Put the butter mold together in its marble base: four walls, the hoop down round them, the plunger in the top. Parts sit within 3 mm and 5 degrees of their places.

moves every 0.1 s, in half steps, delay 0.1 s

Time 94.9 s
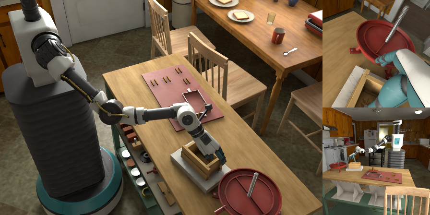C543 R554771475520596518566500425096t515488623i524605625m507606625r490540566l478539559e447733497

R493500610490464510500
R495502611490464510500
R492504612489464507500
R492504612489464507500
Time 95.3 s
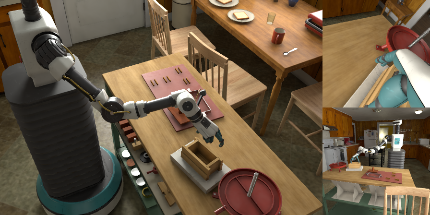C543 R553772498510598515582500443096t515488623i524605625m507606625r490540566l478539559e447738505

R492504612488466506500
R492502612488466506500
R491504613488464506500
R492504612488464506500
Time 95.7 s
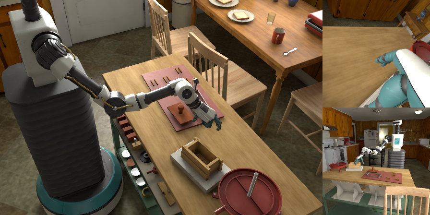C543 R551774520503600508594500465096t515488623i524605625m507606625r490540566l478539559e448742518

R492502612487466503500
R490504611486466501500
R490504611486464501500
R489504612487464500500
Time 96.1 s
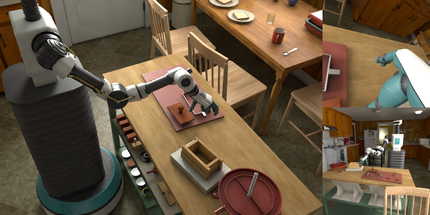C543 R550775542500600498599500489096t515488623i524605625m507606625r490540566l478539559e448743532

R490502611487466500500
R489508612487466500500
R490512611487466497500
R488520604488466496500
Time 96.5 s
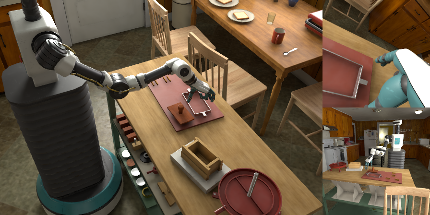C543 R548777564501599489599501514096t515488623i524605625m507606625r490540566l478539559e447742547

R490526589490472497500
R491534565493480497500
R494536542497486497500
R495528519498494499500
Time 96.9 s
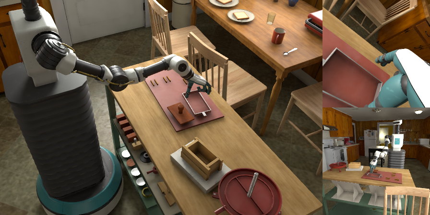C543 R547784581506598482595500531096t515488623i524605625m507606625r490540566l478539559e445739558

R497512507
hold
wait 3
R498498499
hold
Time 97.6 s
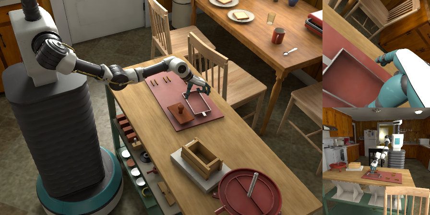C543 R547787582506598482594500533096t515488623i524605625m507606625r490540566l478539559e445739559

hold
hold
hold
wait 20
R496512502500498500500
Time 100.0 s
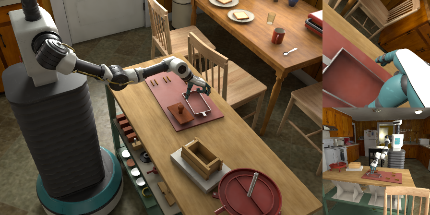C543 R547787582506598482594500533096t515488623i524605625m507606625r490540566l478539559e445739559

R496528502
R496538502498498499500
R499536502
R497534503
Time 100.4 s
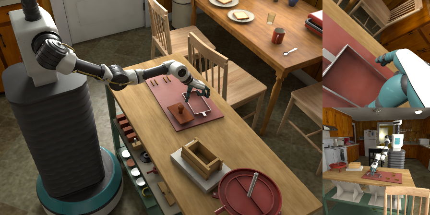C543 R547793582506598482594500534096t515488623i524605625m507606625r490540566l478539559e445739559

R497528500
R497514500
R497502500
hold
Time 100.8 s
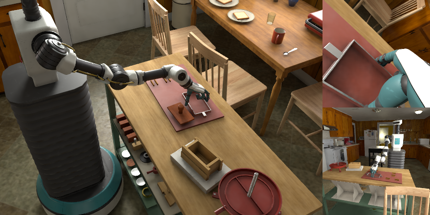C543 R547798582507598482594500534096t515488623i524605625m507606625r490540566l478539559e446738559

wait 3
Rt500509502i500495501m500495500
Ri500495501
Rt500506501i500501500m500495500
Rt500502501m500495500
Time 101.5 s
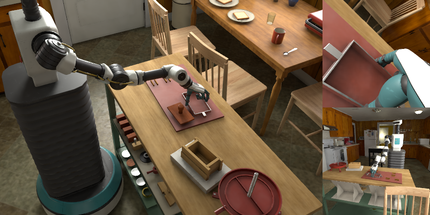C543 R547798582507598482594500534096t515491624i524602626m507602625r490540566l478539559e446738559

Rm500495500
Rt500504501m500499500
Rt501510502i500498501m500498501r500500499
Rt501514502i500496501m500496500r500500497l501500497
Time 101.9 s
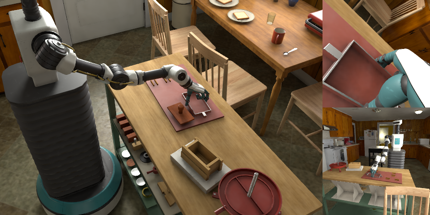C543 R547798582507598482594500534096t515491624i524603625m507600625r490540566l478539559e446738559

Rt500514502i500494501m500493500
Ri500494502r500500497
Rm500492501r500500497l501501498
Rl501501498
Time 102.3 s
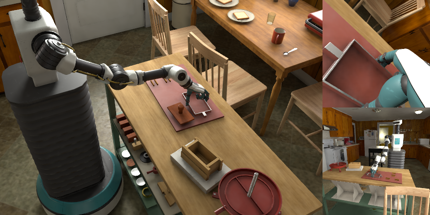C543 R547798582507598482594500534092t515494624i524603625m507601625r490540563l479539556e446738559

Rr500500497l500500498
R497496500l500500498
R497480500r500501497l500500498
R497460497
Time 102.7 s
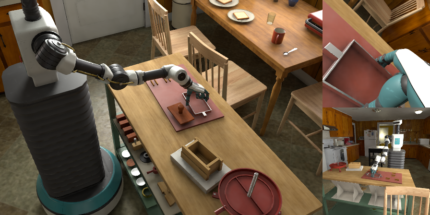C543 R547798582507598482594500534093t515494624i524603625m507600626r490540559l479540553e446738559

R498438483500498500500l500501498
R496426461500496500500r499501498
R494428434500494500500
R494440413502492501500
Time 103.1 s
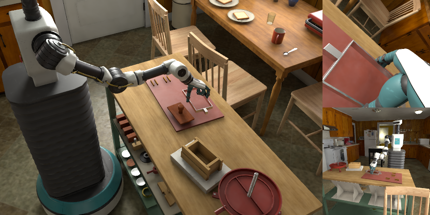C543 R547787577507598482593500536093t515494624i524603625m507600626r490542557l479541551e445741556

R494454400502490501500
R496460394500490500500
R494468393499490502500
R493470391499490502500
